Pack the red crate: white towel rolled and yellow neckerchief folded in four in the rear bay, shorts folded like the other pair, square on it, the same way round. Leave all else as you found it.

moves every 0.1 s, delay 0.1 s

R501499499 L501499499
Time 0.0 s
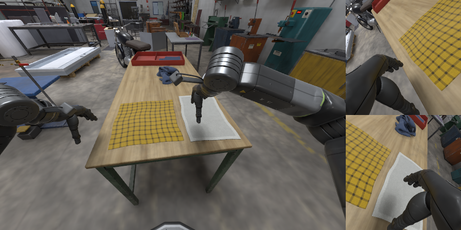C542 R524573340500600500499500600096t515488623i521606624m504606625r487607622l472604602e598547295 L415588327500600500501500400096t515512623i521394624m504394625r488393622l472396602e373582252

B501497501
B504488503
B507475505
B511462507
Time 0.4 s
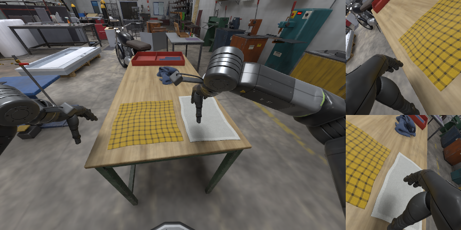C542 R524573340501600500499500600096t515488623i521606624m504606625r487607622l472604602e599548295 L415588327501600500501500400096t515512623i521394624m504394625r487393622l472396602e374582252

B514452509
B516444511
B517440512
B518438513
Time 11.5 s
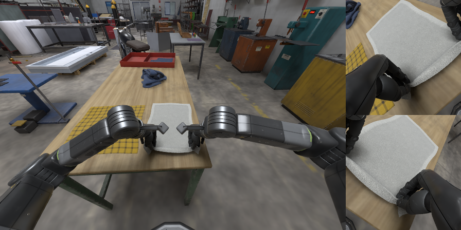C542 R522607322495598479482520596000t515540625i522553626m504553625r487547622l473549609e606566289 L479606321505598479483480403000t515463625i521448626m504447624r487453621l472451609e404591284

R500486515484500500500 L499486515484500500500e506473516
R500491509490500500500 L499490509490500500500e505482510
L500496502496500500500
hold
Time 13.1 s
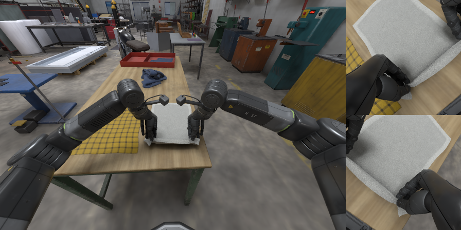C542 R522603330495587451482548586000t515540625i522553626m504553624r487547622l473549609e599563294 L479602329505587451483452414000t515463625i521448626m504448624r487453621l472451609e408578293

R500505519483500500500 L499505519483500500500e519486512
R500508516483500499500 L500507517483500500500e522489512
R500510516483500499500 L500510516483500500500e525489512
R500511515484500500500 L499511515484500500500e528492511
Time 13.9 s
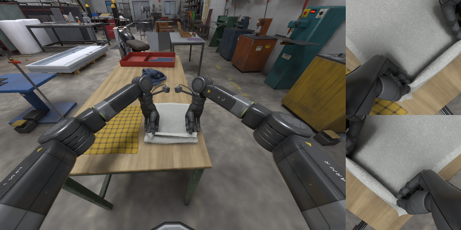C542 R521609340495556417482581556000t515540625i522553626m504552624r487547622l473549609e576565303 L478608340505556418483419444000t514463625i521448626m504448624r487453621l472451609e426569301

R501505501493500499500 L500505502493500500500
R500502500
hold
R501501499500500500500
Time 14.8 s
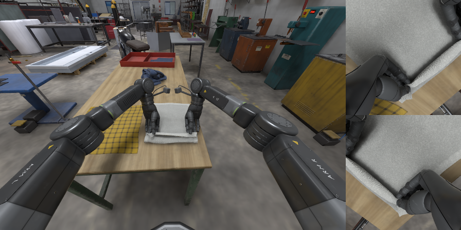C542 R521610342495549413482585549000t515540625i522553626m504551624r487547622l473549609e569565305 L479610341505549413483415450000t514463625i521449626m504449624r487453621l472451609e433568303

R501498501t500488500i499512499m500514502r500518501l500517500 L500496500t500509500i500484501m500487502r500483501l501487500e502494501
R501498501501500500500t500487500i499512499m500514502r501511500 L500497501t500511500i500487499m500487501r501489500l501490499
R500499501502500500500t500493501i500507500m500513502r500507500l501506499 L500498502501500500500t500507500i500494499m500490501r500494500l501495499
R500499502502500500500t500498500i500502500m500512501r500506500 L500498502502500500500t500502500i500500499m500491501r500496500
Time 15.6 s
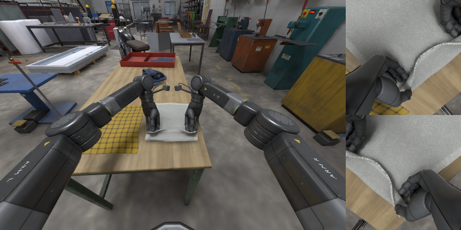C542 R522608344496554416482582554024t515528624i521566625m504567625r488568621l472568609e569564305 L478608344506554416483418446025t515472624i521434625m504432625r488433622l472432609e432565303

R500494512507500500500t500501500r499500500l500498500 L500493511507500500500t501494499i500502500m500501500r500505500l500504500
R500493511507500500500t500506499i500498500m500499500r500494500l500496500 L500492511507500500500t501489498i500504499m500505499
R500493510506500500500t501510498i500496499m500495499 L500493510506500500500t501487497i500506499
R500495505504500500500t500498500i500501500m500497499r500499500l500502500 L500495505504500500500t499505501i500498500m500502500r500497500l500496500
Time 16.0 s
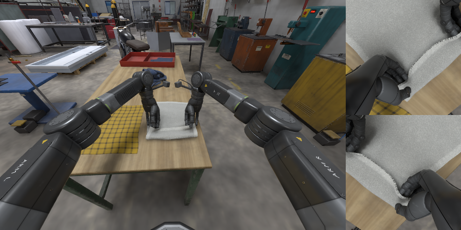C542 R522606349496561421482577561021t515531624i521565625m504570626r487565621l472565609e569561305 L478606349506562422483423438015t516465623i521437625m504433625r488437622l472436609e432562303

Ri500502500m500497500 Lt499510502i500496501l500496500
hold
R500499499
hold
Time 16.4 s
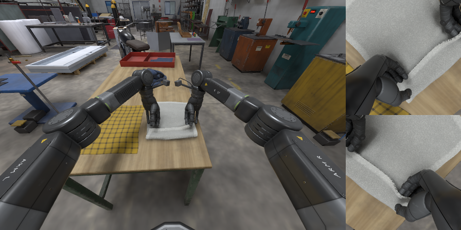C542 R522606351496563423482576563023t515528624i521566625m504566625r487566621l472568609e569560305 L478605350506564423483425436023t515472624i521434625m504434625r488434622l472432609e432561303

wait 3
R499499498 L500500498
hold
hold
R500499498
hold
hold
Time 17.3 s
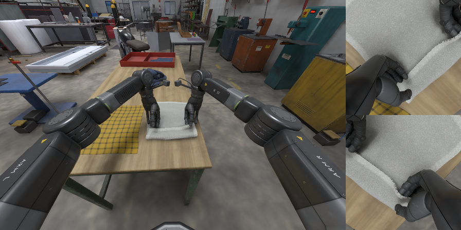C542 R521606350496563423482576563023t515528624i521566625m504566625r487566621l472568609e568560305 L478606350506564423483425437023t515472624i521434625m504434625r488434622l472432609e432562303

R500496503504499500500t500498500i500502500m500502500r500503500l500503500 L500496503503501500500t500502500i500498500m500499500r500498500l500498500
R499493508507498500500t500492500i500508500m500508500r500508500l500508500 L499493507506503500500t500507500i500493500m500493500r500493500l500492500
R499490510509497501500t500487500i500513500m500513500r500512500l500513500 L499491510508504500500t500513500i500488500m500488500r500488500l500488500
R499492509508497500500t500484500i500516500m500516500r500516500l500516500 L499492509509503500500t500516500i500484500m500484500r500484500l501487500
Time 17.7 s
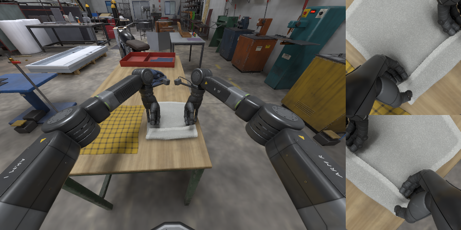C542 R521604353497568426481572567033t515523624i521571625m504572625r487572622l472574609e569559305 L478604352504567426482428433032t515477624i521430625m504429625r488429622l472426609e432561303

R500492504510498500500t500483500i500517500m500517500r500516500l500516499 L500492505511502500500t500517500i500483500m500483500r500485500l501487500
R499492499512499500500t500482500i500517500m500516500r500517500l500515497 L500492499512501500500t500517500i500483500m500483500r500483500l500487498
R501491495514500500500t500488500 L500492495513500500500t500512500i500488500m500488500l500491498
R500491494514500501500 L500492494513500499500l499493497
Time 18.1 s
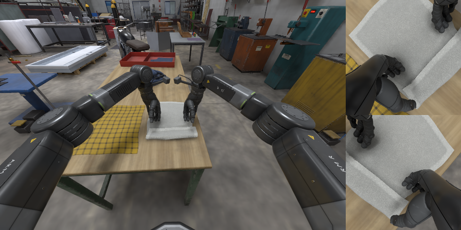C542 R521602355499578437479561576077t515501624i521593625m504593626r487593622l472595607e573558304 L478602354502578437480439424076t515498625i521407626m504408625r488407622l473409608e428559302

R500492494513500501500 L500492494513500499500e476498493
R500493494513500500500 L499493494513500500500
R500496492513500500500 L499495492514500501500
R500498489514500500500 L500498489514500500500l500501500
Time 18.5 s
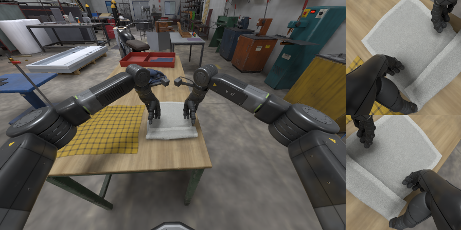C542 R521600354499588453478545587083t515498624i521596625m504595626r487596622l472596607e583557301 L478600353502588453480454413083t514502625i521404626m504404625r488404622l472403606e418559300

R500500487514500500500 L500500486514500500500
R500500486515500500500 L500501486515500500500l500499500
R501501486515500500500 L500501487515500500500l500499500
R501501487514500500500 L500501487514500500500
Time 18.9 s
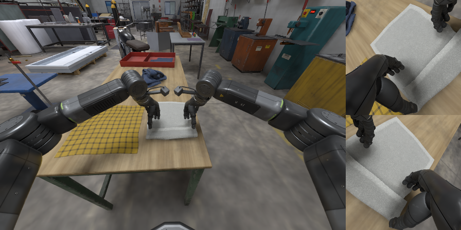C542 R521600350498595470478529593083t515498624i521596625m504595626r487596622l472596607e592558298 L478600350501595470480471407083t514502625i521404626m504404625r488404622l472403606e408560296

R500503489512500500500 L500503489512500500500
R500506491510500500500 L500506491510500500500
R500508493508500500500 L500507493508500500500
R500508493508500501500 L500507492507500500500
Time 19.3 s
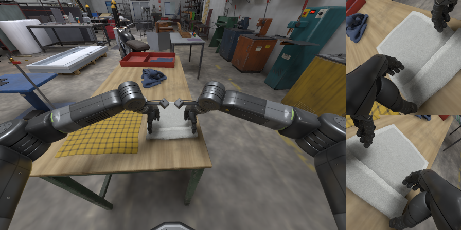C542 R521602347498599489478511597083t515498624i521596625m504595626r487596622l472596607e599559295 L478602346501599489480489403083t515502625i521404626m504404625r488404622l472403606e402563292

R500507493508500500500 L500507492508500500500
R500506492508500500500 L500507492508500500500e493504495
R500504495
L500501498
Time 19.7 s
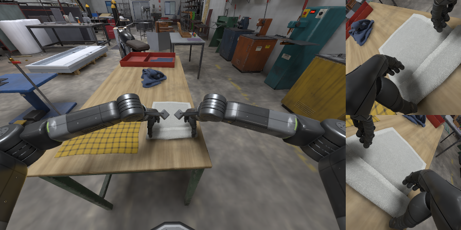C542 R521605344498600500478500598083t515498624i521596625m504595626r487596622l472596607e602562292 L478605344501600499480499402083t515502625i521404626m504404625r488404622l472403606e399565290

hold
R500499499
hold
hold
hold
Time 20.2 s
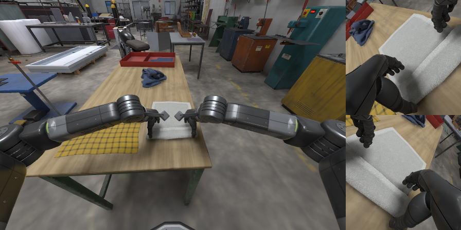C542 R521606344498600500478500598083t515498624i521596625m504595626r487596622l472596607e602562292 L478606344501600499480499402083t515502625i521404626m504404625r488404622l472403606e399565290

R500498500
L500498500
hold
hold
hold
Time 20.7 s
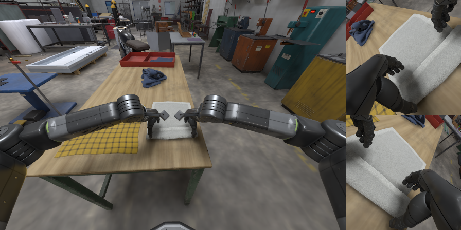C542 R521605344498600500478500598083t515498624i521596625m504595626r487596622l472596607e602562292 L478605344501600499480499402083t515502625i521404626m504404625r488404622l472403606e399565290

R499505500 L500505498
R499511501 L499511498
R499515502 L498515498
R498514502 L498514498
R498511501 L499511498
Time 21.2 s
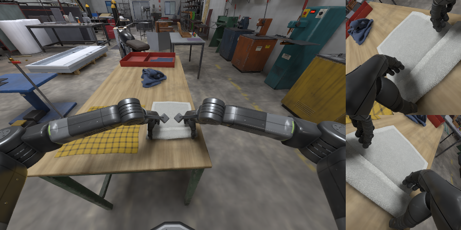C542 R521609345498600500478500598083t515498624i521596625m504595626r487596622l472596607e601564292 L478609344501600499480499402083t515502625i521404626m504404625r488404622l472403606e398567289

R500506500 L499507498
R501502499 L500502499
L500500499
hold
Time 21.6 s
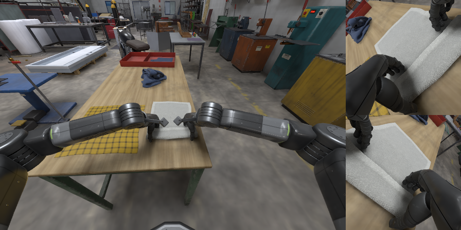C542 R520613346498600500478500598083t515498624i521596625m504595626r487596622l472596607e601566292 L477613343501600499480499402083t514502625i521404626m504404625r488404622l472403606e398569289

hold
R500499498t500506500i500493500m500495500r500495500l500495502 L500499498t500495500i500505500m500506500r500505500l500501501
R500499496t500512500i500488500m500489500r500489500l500489502 L500499497t500490500i500511500m500511500r500510500l500506502
R500499495t500512500i500487500m500488500r500488500l500488502 L500499496t500489500i500511500m500512500r500511500l501509503
R500499495t500512500i500487500m500488500r500488500l500489500 L500499495t500490500i500511500m500512500r500511500l500511502
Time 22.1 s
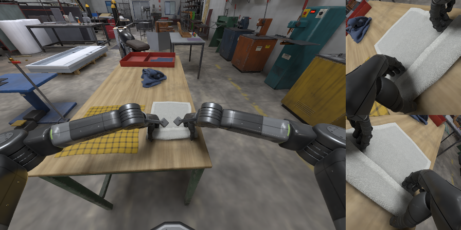C542 R520613345498600500478500598076t515501624i521591625m504593625r487593622l472592608e601566292 L477613343501600499480500402077t515499625i521407626m504407625r488407622l472404606e398569288

R499499496t500511500i500488500m500488500r500488500l500490500 L500499495t500490500i500511500m500512500r500512500l500510500
R499499496t500510500i500495500m500489500r500490500l500495500 L499499496t500490500i500512500m500511500r500511500
R499499495t500504500i500495500m500494500r500495500l500496500 L499499496t500491500i500505500m500505500r500505500
R500499495t500503500m500497500r500497500 L500499496t500497500i500504500m500504500r500503500
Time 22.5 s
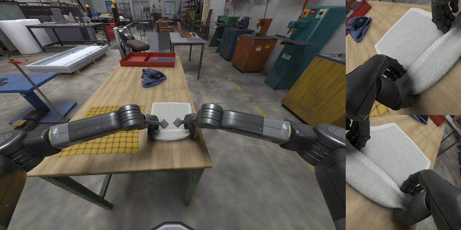C542 R520613344498600500478500598042t515518624i521575625m504575626r487575622l472576609e601566292 L477613342501600499480500402045t515484625i521424626m504425625r488425622l473422610e397569288

R500499495t500499500i501500500r500497500l500497500 L500499496t500497500m500502500l499503500
R500499496t501508499i500496500m500496499r500494500l500494500 L500499496t501496499i500504499r500506500l500508500
R500499496t501516496i500492498m500494498 L499499496t501487497i500508498m500504499r500507500l500510500
R500499495t501520495i499489498m500493498r500496500l500496500 L499499496t501483496i500510498m500506498r500506500
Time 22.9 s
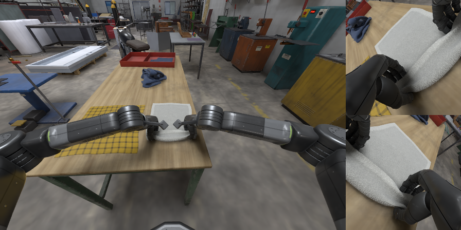C542 R520613342498600500478500598036t515521624i521572625m504572625r487570622l472572609e602566292 L477613340501600499480500402036t515479624i521428625m504428625r488429622l472425609e397569288

R500499495t500511498i500493499r500496500l500497500 L500499496t501490498i500506499m500504499l500504500
R500499495t500501501i500498500m500497500r500496500l500497500 L500499496t500499500m500502500r500503500l500503500
R500500496t499497502r500496500l500496500 L500499496t499504502i500501501m500501501r500504500l500504500
R500500496t499496501i500499500r500497500l500496500 L499499496t499504502i500500501
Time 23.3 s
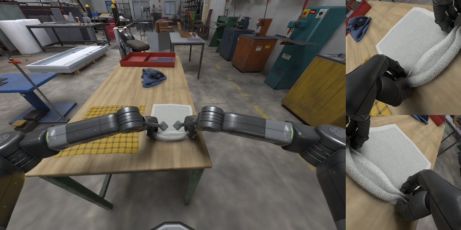C542 R520613341498600500478500598016t516535622i521565624m505566624r487564622l472567609e602566291 L477613339501600499480500402017t516466622i521436624m504433624r488435622l473433609e397569288

R500500495m500498501r500497500l500497500 L500499496t500503501m500501500l500502500
R500499495t500497501i500500501 L500499496i500501500m500502500r500503500l500503500
Rt500497501 Lt500501500
Rr500499500l500499500 Lt500501500
